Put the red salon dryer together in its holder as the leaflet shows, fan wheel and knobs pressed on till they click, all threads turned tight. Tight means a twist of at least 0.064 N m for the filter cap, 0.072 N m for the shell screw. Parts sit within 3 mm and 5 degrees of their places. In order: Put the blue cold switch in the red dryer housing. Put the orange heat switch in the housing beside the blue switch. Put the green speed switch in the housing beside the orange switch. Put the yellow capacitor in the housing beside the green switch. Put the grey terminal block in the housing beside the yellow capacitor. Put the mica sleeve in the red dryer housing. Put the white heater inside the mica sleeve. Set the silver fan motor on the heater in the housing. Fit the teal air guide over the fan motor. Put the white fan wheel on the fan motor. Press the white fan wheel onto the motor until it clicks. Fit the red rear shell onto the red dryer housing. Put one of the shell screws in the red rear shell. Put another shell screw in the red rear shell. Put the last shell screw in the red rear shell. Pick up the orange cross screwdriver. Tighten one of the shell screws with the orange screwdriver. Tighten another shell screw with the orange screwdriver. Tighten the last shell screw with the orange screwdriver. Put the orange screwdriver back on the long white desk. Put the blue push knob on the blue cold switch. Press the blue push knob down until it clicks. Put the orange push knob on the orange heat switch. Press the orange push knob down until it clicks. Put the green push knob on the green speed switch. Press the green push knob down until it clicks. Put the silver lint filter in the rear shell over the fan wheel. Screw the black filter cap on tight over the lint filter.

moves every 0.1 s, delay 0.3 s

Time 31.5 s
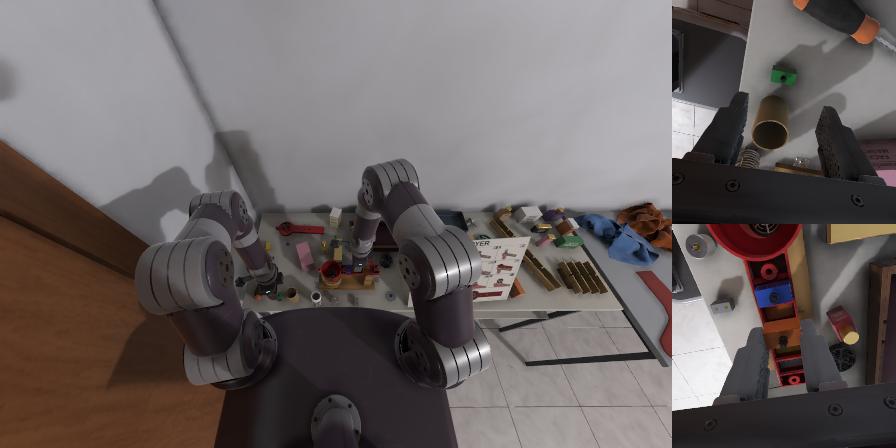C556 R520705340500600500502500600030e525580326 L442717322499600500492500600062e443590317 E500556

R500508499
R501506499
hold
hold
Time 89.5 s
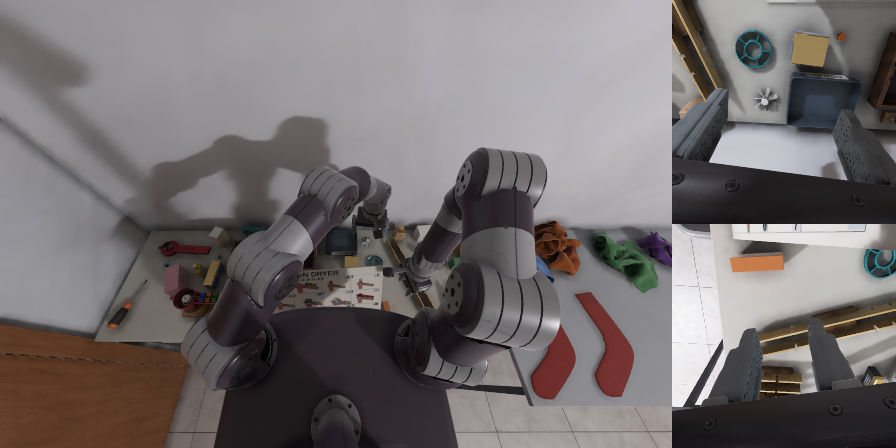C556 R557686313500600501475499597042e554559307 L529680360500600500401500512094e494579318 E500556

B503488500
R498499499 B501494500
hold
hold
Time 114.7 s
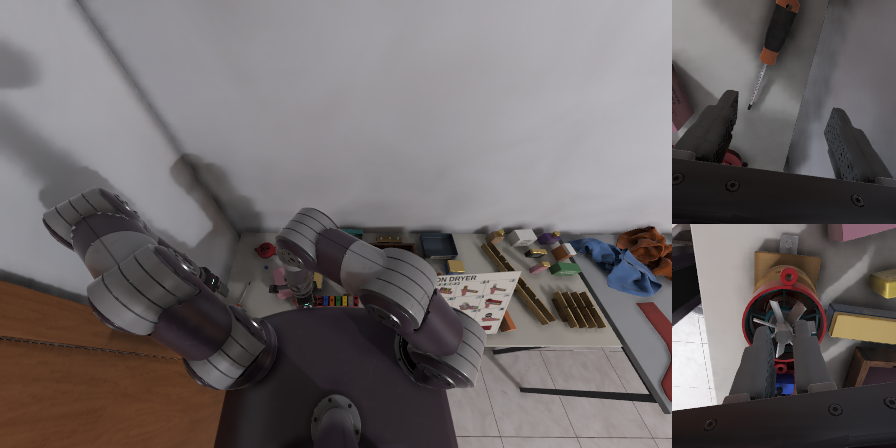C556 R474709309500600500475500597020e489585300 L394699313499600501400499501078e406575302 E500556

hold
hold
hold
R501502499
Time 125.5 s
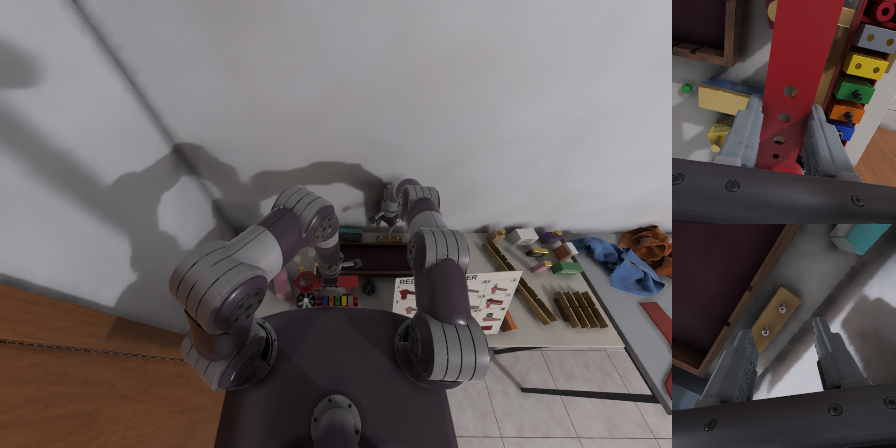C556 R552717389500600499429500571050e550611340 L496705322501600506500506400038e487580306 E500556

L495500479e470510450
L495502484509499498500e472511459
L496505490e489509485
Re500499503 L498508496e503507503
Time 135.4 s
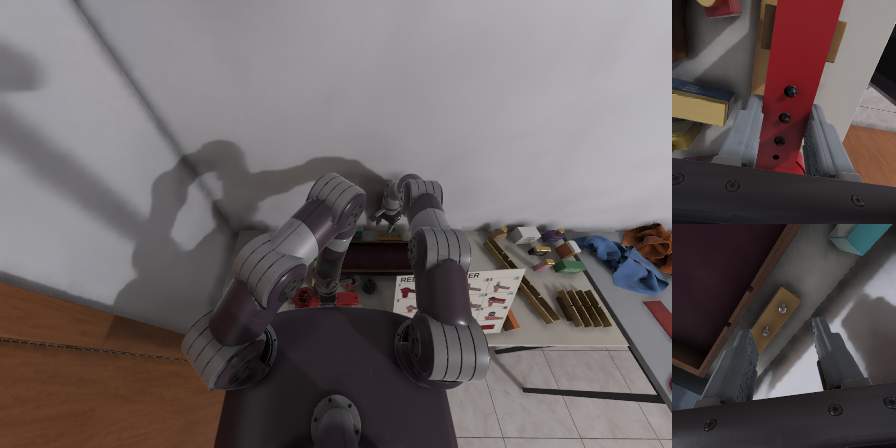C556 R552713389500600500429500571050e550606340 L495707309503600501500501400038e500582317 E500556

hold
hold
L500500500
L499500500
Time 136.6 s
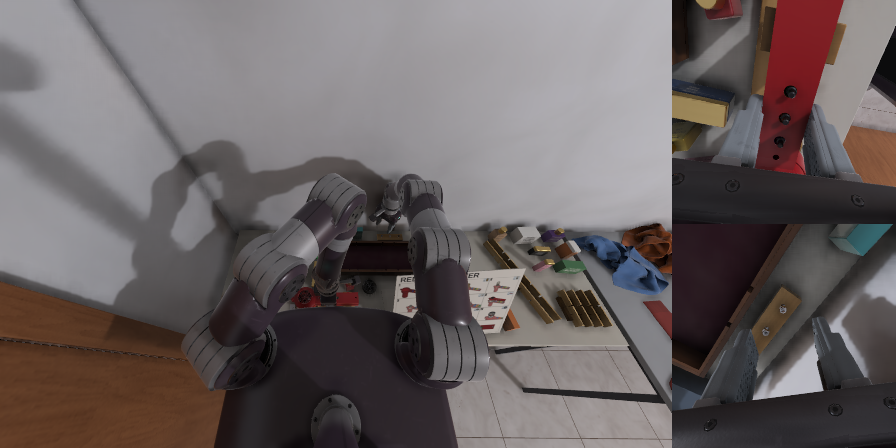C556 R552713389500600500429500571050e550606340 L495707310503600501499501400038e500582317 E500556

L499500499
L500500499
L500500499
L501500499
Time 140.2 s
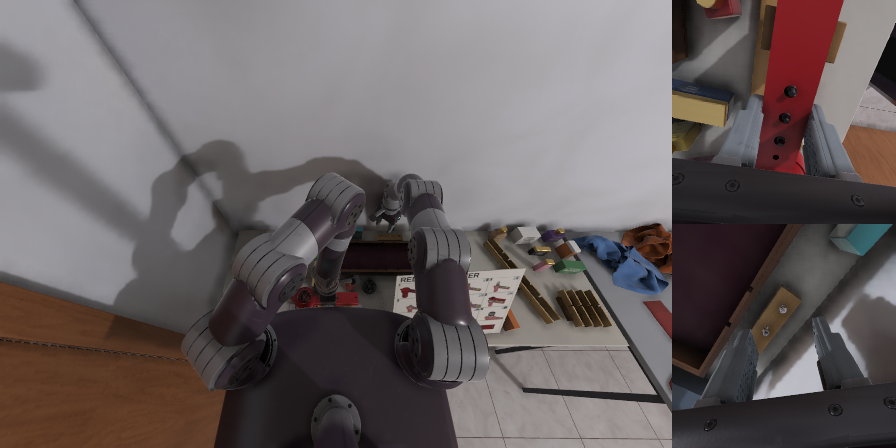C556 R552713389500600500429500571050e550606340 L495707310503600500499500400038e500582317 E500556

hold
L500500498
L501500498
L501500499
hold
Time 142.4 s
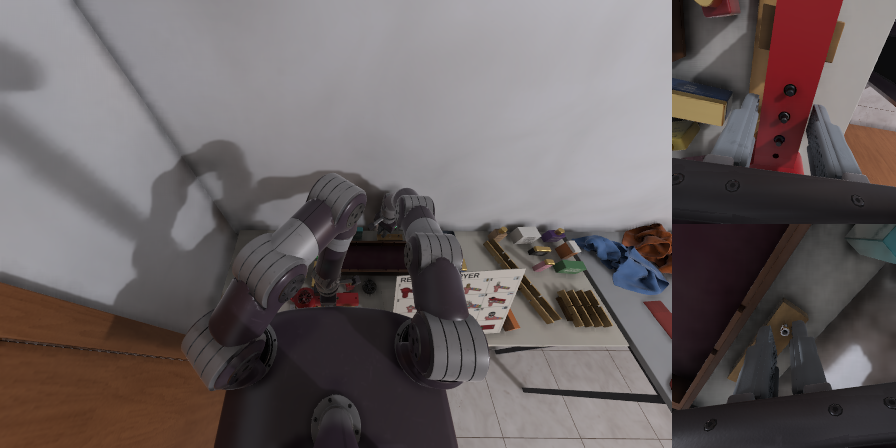C556 R553731388500600500429500571016e551623339 L495708309503600500499500400045e500582317 E500556

L497503499
L498502500
hold
hold
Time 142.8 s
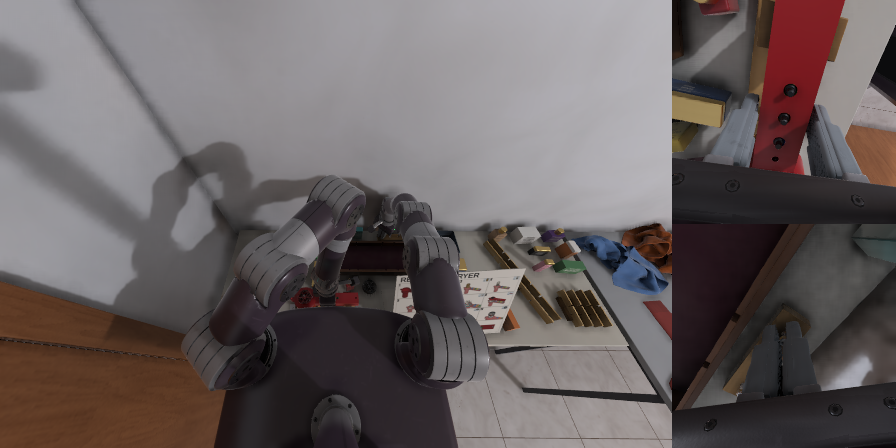C556 R553732389500600501429499571007e551625340 L494709310503600500499500400045e500584319 E500556

L499499499500500500491
hold
hold
hold
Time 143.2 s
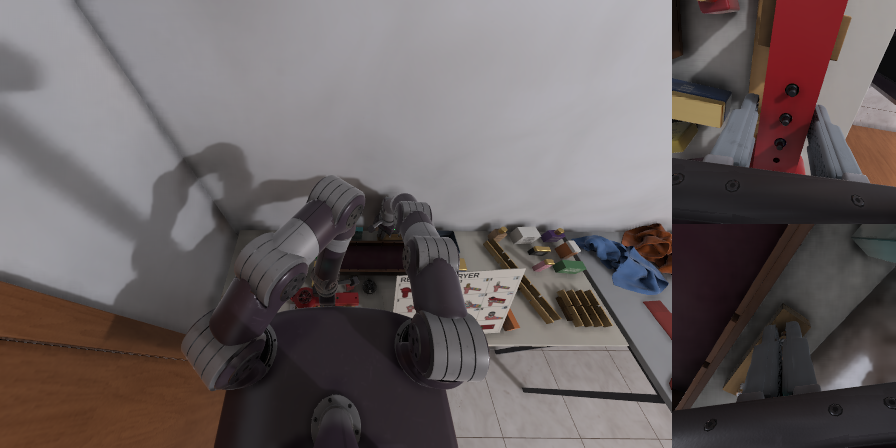C556 R553732389500600501429499571007e551625339 L494709310503600500499500400043e500584319 E500556

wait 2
L500500499500500500506
hold
L500498499
L499492500
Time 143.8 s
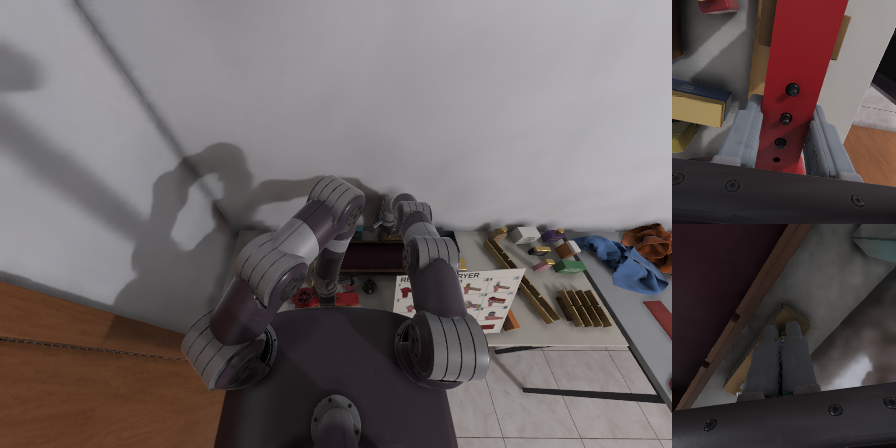C556 R553732389500600501429499571007e551625339 L494710310503600500499500400044e500584319 E500556

L499487500
L500486500
L500487499
L500492499
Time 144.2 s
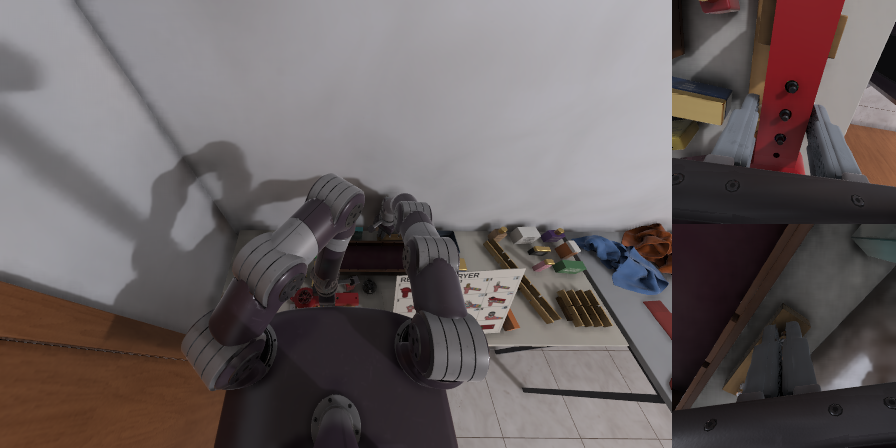C556 R553732389500600501429499571007e551625339 L494707310503600500499500400044e499581318 E500556

hold
hold
hold
hold
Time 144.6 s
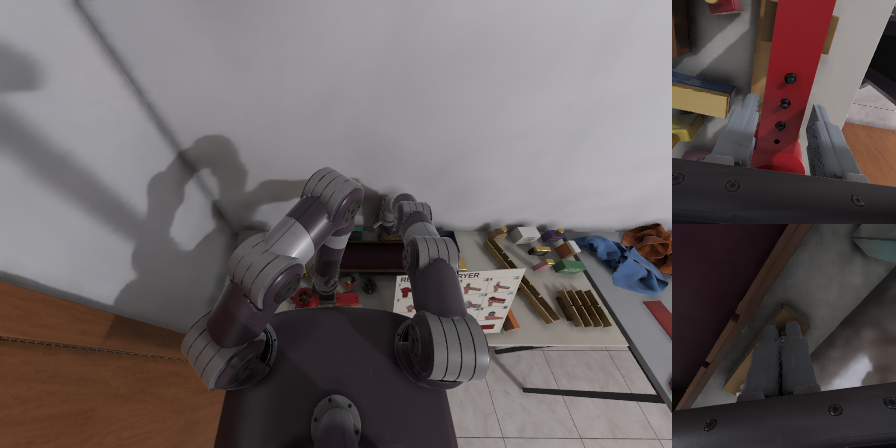C556 R553732389500600501429499571007e551625339 L494703309503600500499500400044e498578317 E500556

R499495498 L499493500
R499487498 L498485500501500501500
R499471499 L491480500
R499458498 L480480500501500501500
R498452497 L463489501500500501500
R495453495499501500500 L448499503
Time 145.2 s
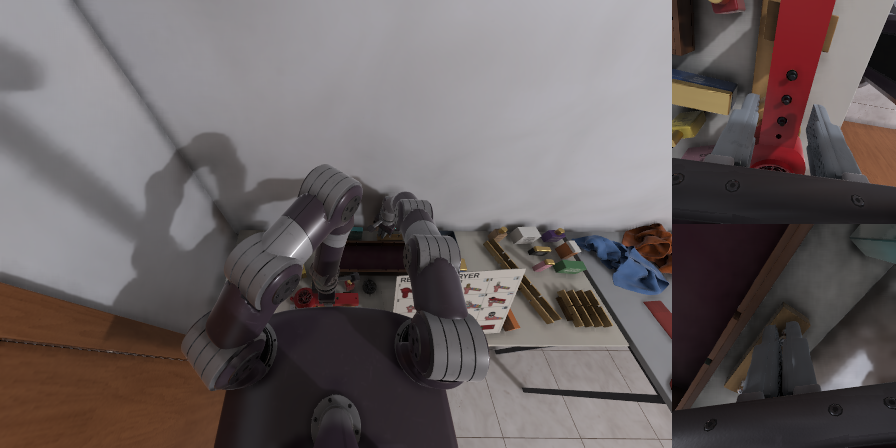C557 R552726389499600502429498571007e550618340 L492698309502600501499501400044e495572314 E500556

R487464489499503500500 L440506505
R478477482499505500500 L436508504
R467486473499508500500 L435508503500500501500
R459490464499510500500 L434509503
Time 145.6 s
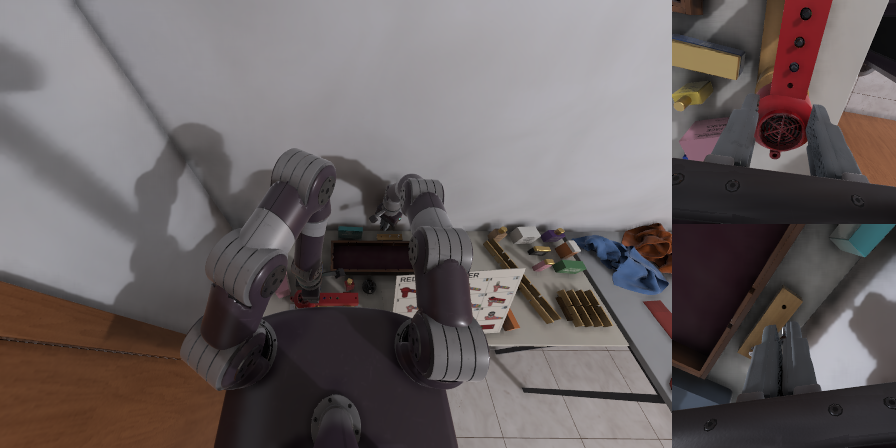C556 R551709388499600502430498571007e549599339 L475696311501600500499500400044e476571325 E500556

R454492460499511500500 L434509504
R452493458499511500500 L434509503500500501500
R452493458500511501500 L435509504
R452492457500512501500 L436508505
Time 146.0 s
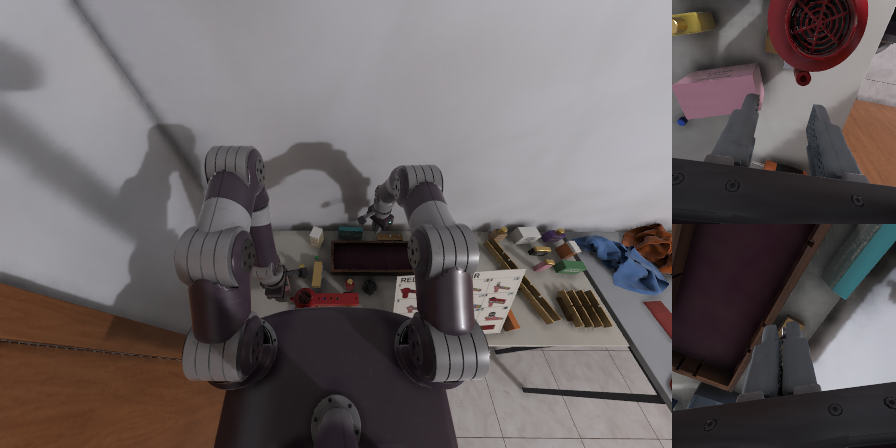C556 R537703374500600501440499580007e539587334 L447699313502600500499500400044e439576330 E500556

R453492457499512501500 L438508505
R453493457499511501500 L441507505
R452493457499512501500 L449506504
R452493457499512501500 L460505503501500502500
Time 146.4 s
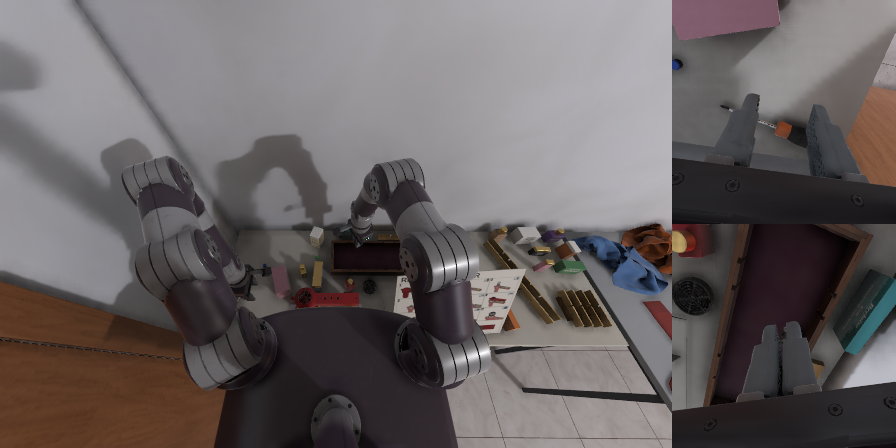C556 R516700357501600502455499589007e524579326 L419703316502600500499500400044e412578320 E500556

R453493457499511501500 L474503503
R453493457499511501500 L485501502
R453492458499512501500 L493500501
R453492458499512501500
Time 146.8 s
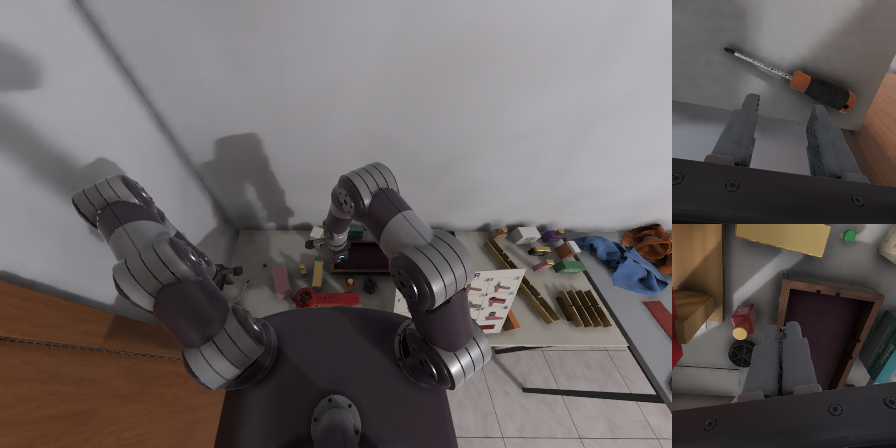C556 R493697336501600501473499596007e509575314 L398706318500600500499500400044e402580313 E500556

R455493460499511501500
R459495463500510501500
R466498469500508500500
R474501476500506500500
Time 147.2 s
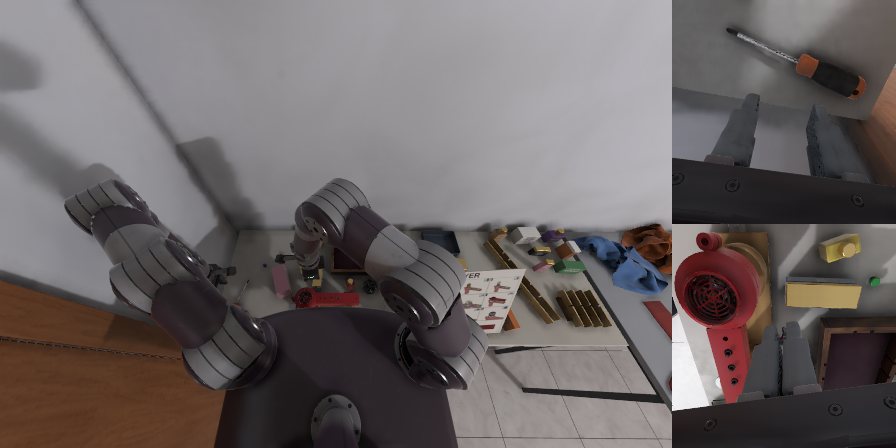C556 R472694319501600501490499600007e496574301 L396707318500600501499501400044e401581313 E500556

R485505485500504501500
R494507493500502501500
R499504498
hold
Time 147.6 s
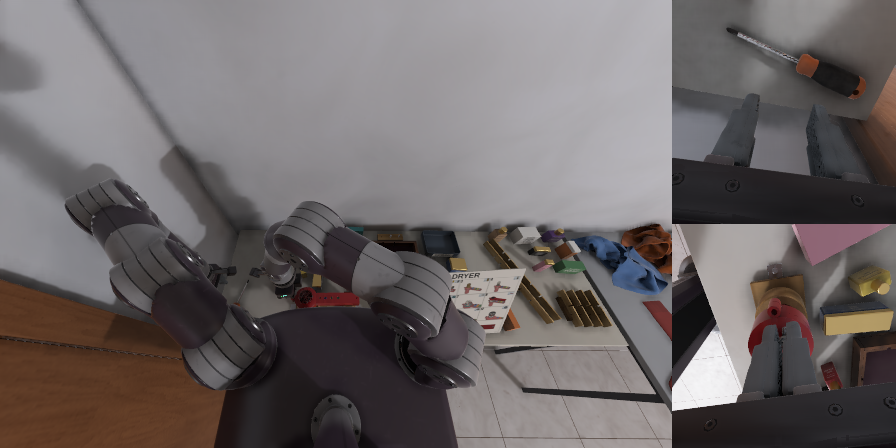C556 R461694309502600501499499600007e489576294 L396707318500600501499501400044e401581313 E500556

hold
hold
hold
hold
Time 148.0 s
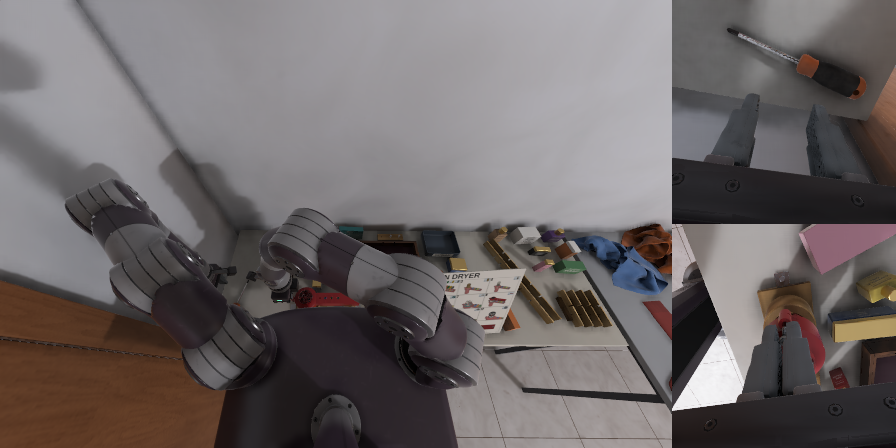C556 R460696309501600501501499600007e489577293 L396707318500600501499501400044e401581313 E500556

R502499499 L502499500
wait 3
R502502499
R502505499501500502500
R502507499
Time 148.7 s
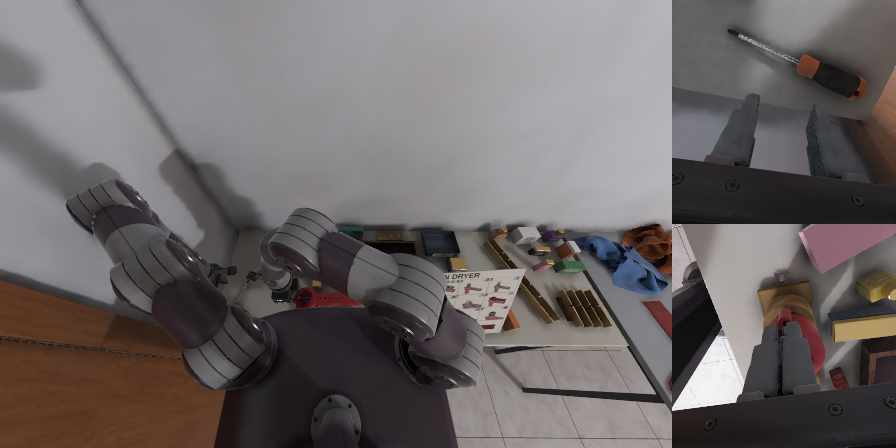C556 R461696308501600501501499600007e489577293 L396707319500600501499501400044e401581313 E500556

R502507499502500500500
R501506500
R501504500
R501502499
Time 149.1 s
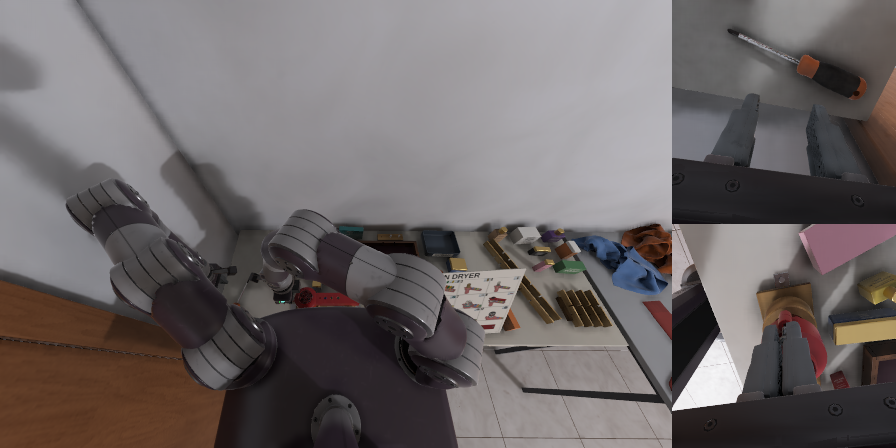C556 R461699308500600503501497600007e488579293 L396707318500600501499501400044e401581313 E500556

hold
hold
R501501499
R501504499
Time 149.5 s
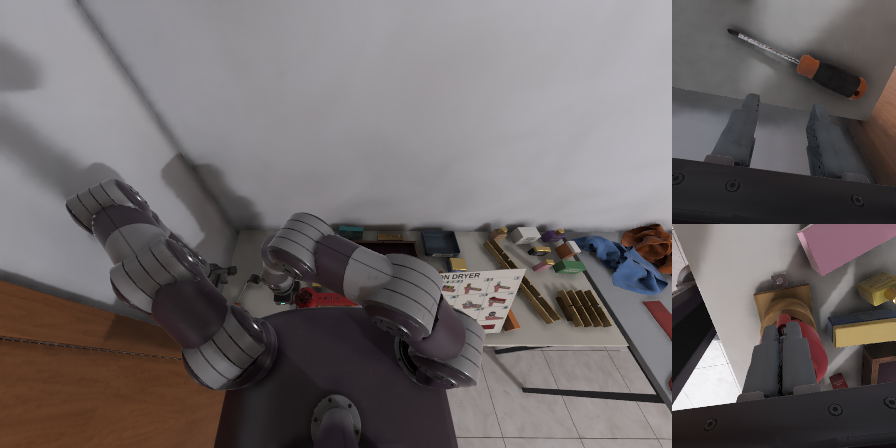C556 R461700309500600503501497600007e488580294 L396707318500600501499501400044e401581313 E500556

R501507499
R501507499
R501506499
R501504499
R501502499
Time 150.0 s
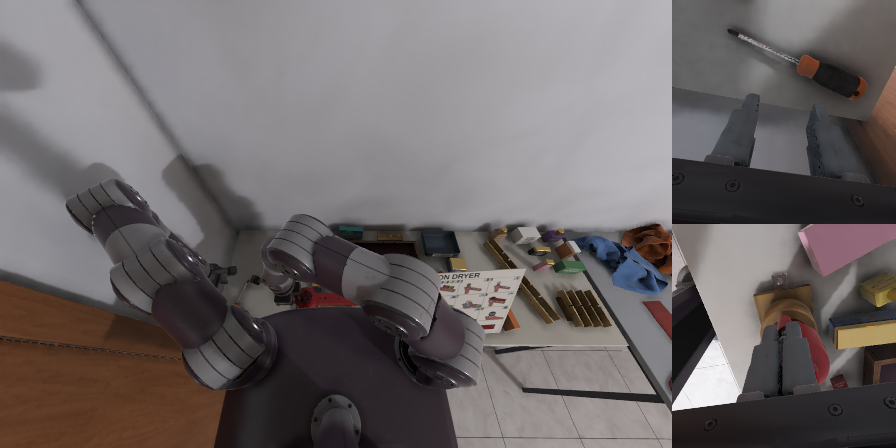C556 R461703309500600503501497600007e487582294 L396707319500600501499501400044e401581313 E500556

hold
hold
R502502499501500500510
R502502499501500500507
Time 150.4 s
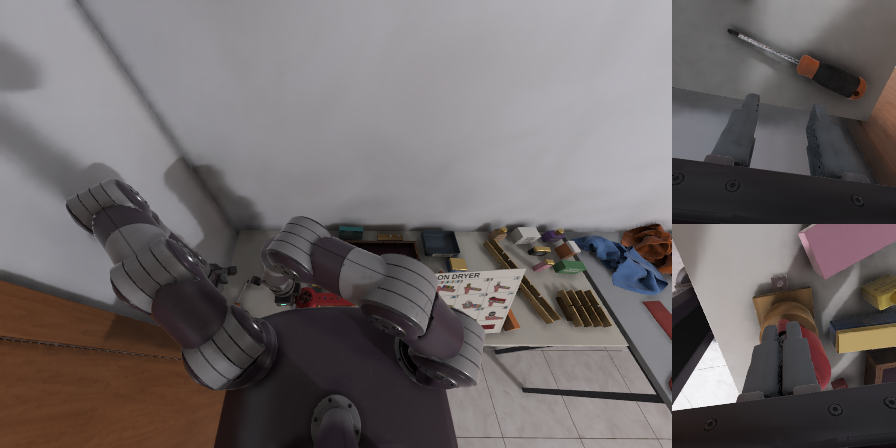C556 R461704309500600503501497600007e486583294 L396707319500600501499501400044e401581313 E500556

hold
hold
R501497499
R501489499499500500500
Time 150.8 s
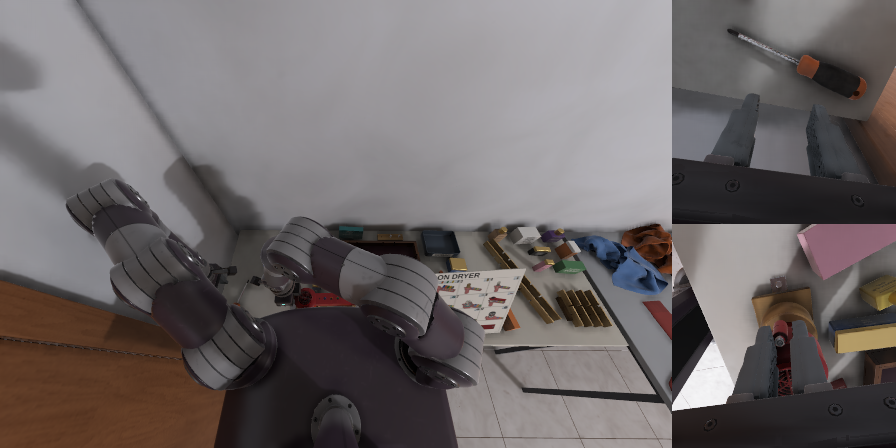C556 R461704309500600504501496600017e487583294 L396707319500600501499501400044e401581313 E500556

R503485500
R506485504499499500500
R513489513499497500536
R524495523499495501500
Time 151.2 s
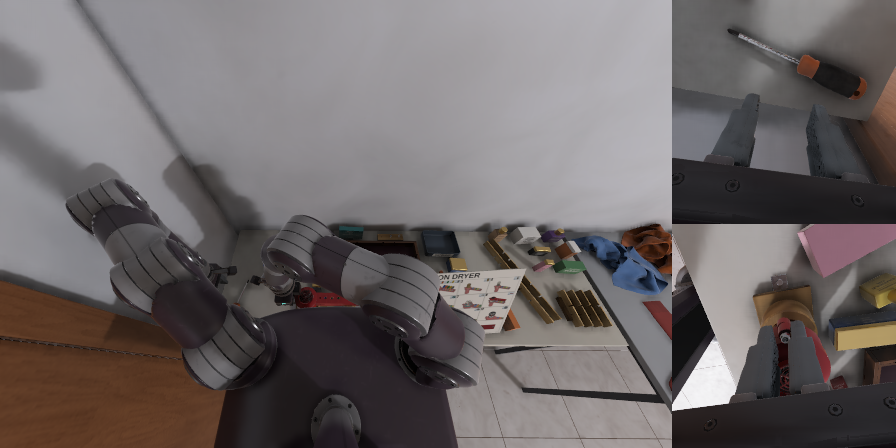C556 R461701309500600503500497600014e488581294 L396707319500600501499501400044e401581313 E500556

R533499533499492501500 L501499499
R540502541500490500500
R544503544501490499500
R546503545501490499500
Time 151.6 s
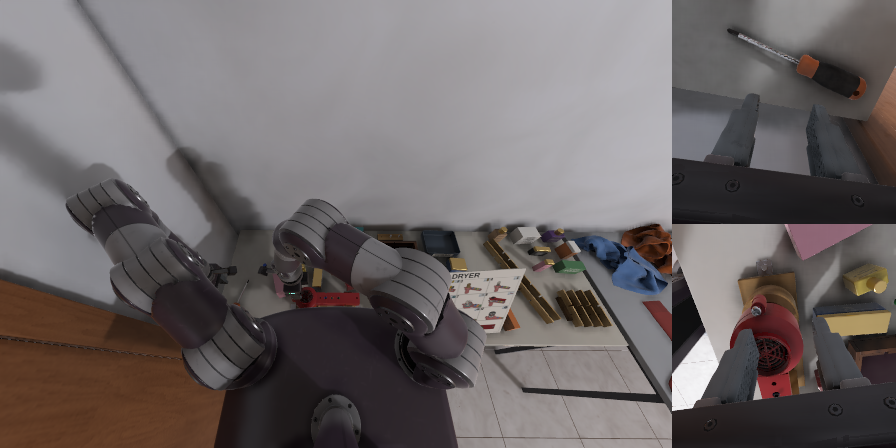C556 R471698319499600501492499600050e495577302 L396707318500600501499501400044e401581313 E500556

R546503545501489499500
R548504544501489499500
R549505543501489499500
R550506541501489498500
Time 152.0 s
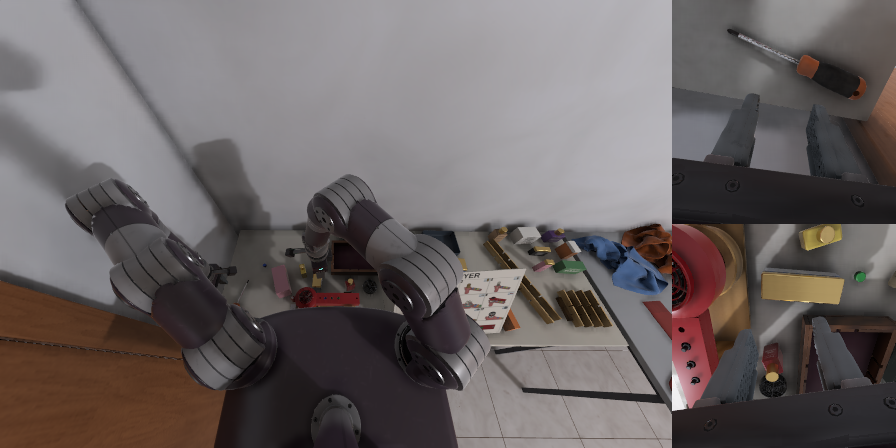C556 R490700338499600501476498597050e508579316 L396707318500600501499501400044e401581313 E500556

R551506539501490498500
R553507537500490499500
R554508536500489499500
R555509534501489499500
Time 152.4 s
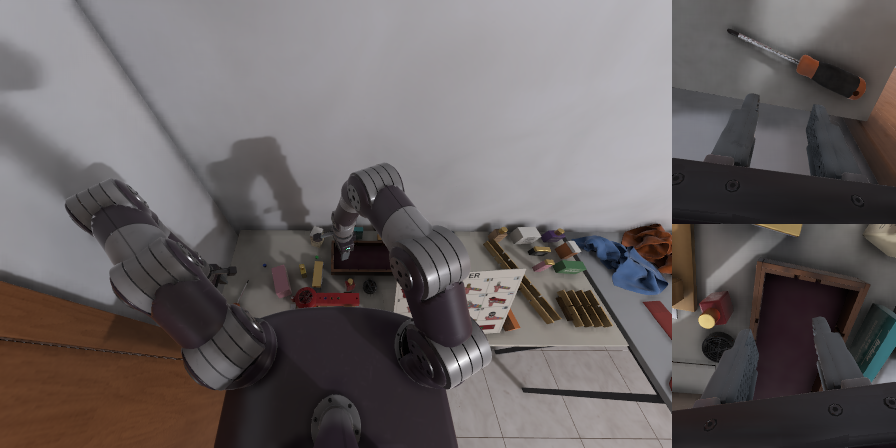C556 R511703357499600501461499592050e523583327 L396707318500600501499501400044e401581313 E500556

R555509533501490499500
R555510531500490499500
R555510530500489499500
R553509528500490499500
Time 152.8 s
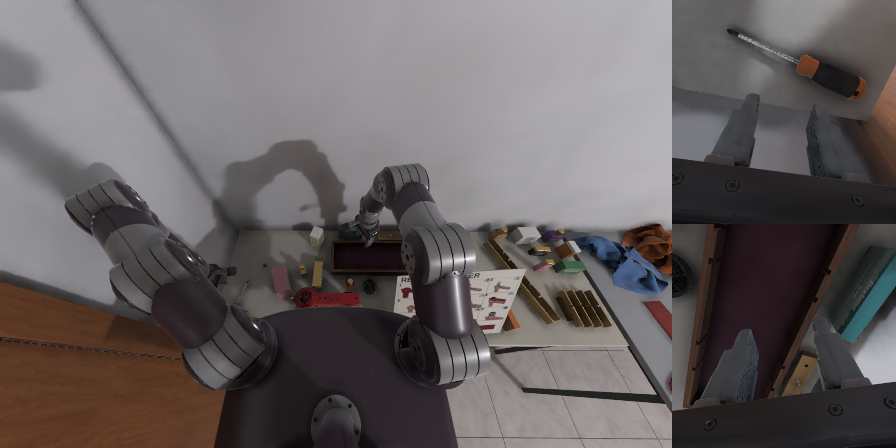C556 R534707372499600501447499585050e539590335 L396707318500600501499501400044e400581313 E500556

R547508525501492499500
R538507520501493499500
R528505514501495499500
R518503509500497499500
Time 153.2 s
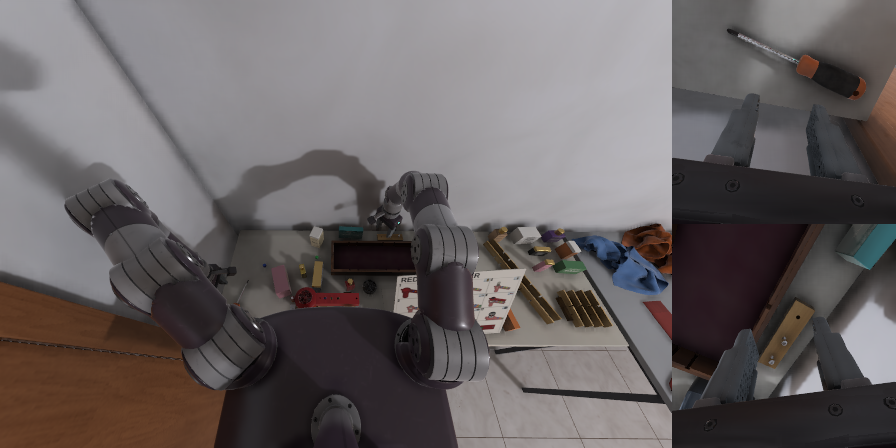C556 R556711385499600500435500576050e554602339 L396707318500600501499501400044e400581312 E500556

R510501505500498499500
hold
hold
hold
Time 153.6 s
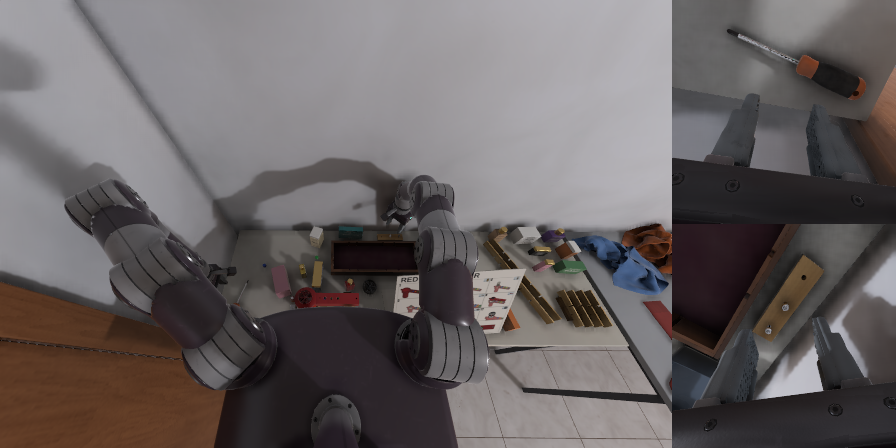C556 R564713390500600499430500572050e558608339 L396707318500600501499501400044e400581312 E500556

R500506500501500500466
R500515501
R500526500
R500534499
R500532499
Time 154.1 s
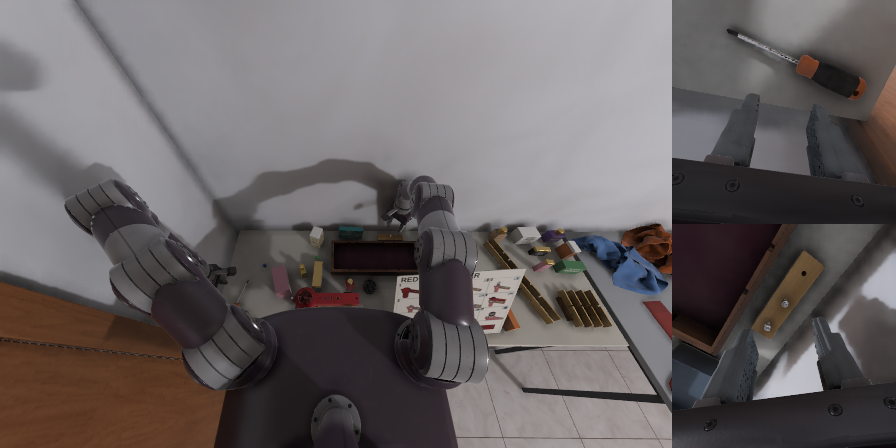C556 R565715390500600500430500572026e558611340 L396707318500600501499501400044e400581313 E500556

R501526499
R501517499
R500509499
R500503499
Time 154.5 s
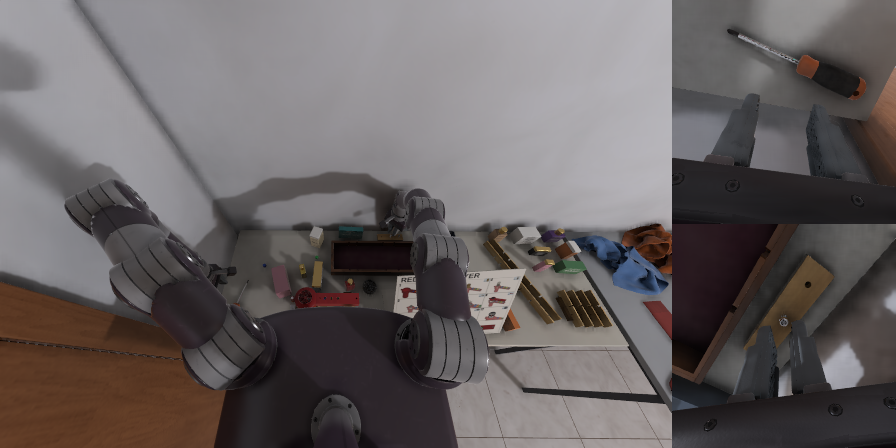C556 R564729390500600500430500572016e558626338 L396707318500600501499501400044e400581312 E500556

hold
R501499499
R501499499500500500484
hold
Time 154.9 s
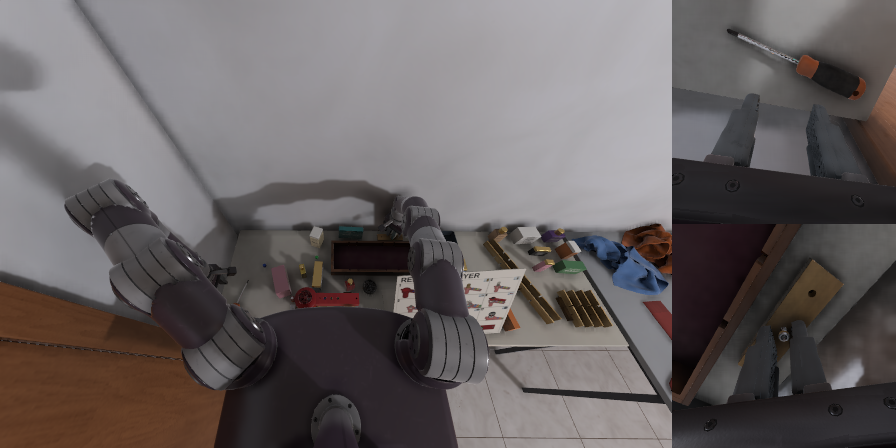C556 R564732390500600500430500572016e558630338 L396707318500600501499501400044e400581313 E500556

hold
hold
hold
hold
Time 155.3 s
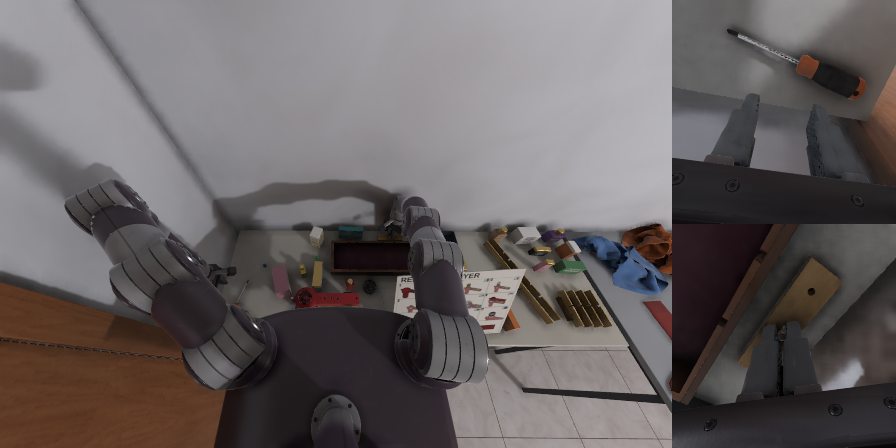C556 R565732390500600500430500572007e558630338 L396707318500600501499501400044e400581313 E500556

R500493499
R500484499
R500470499
R500459498
R499453497
R496454494499501500500
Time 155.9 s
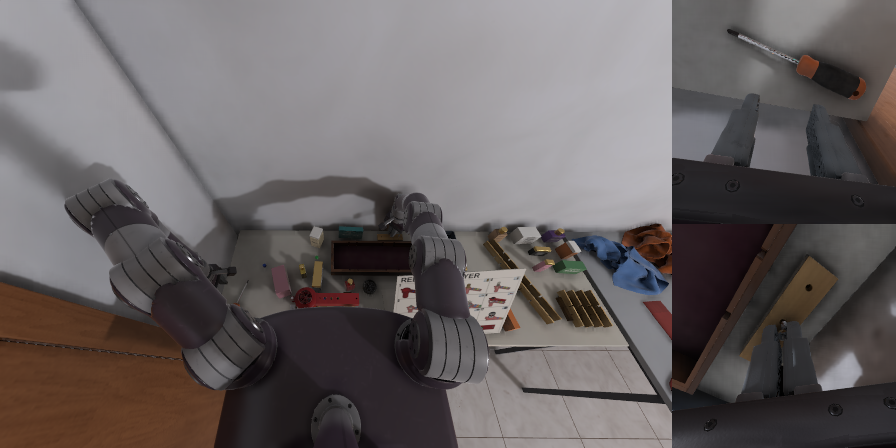C556 R564726390500600501430499572007e558621339 L396707318500600501499501400044e400581312 E500556

R489465487499504500500
R482479479500506501500
R472488469500508501500
R463492461499510500500
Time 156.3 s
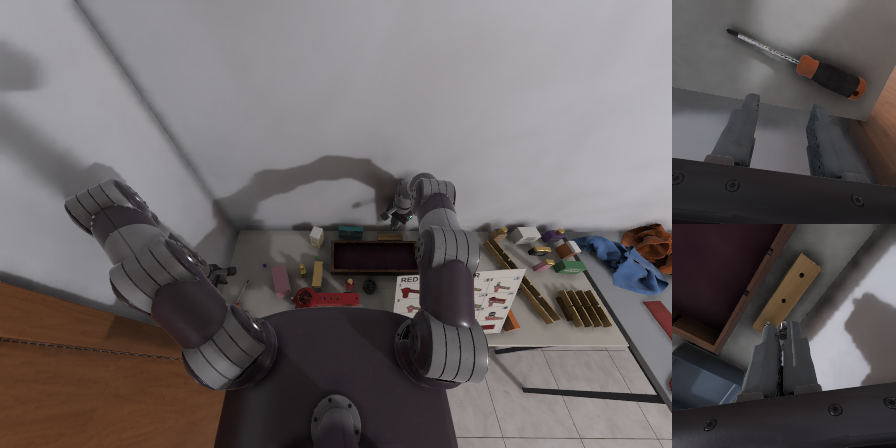C556 R562708388500600501432500574007e557601338 L396707318500600501499501400044e400581313 E500556

R458494456499511500500
R456494453499512501500
R457494453499513501500
R457494453500513501500
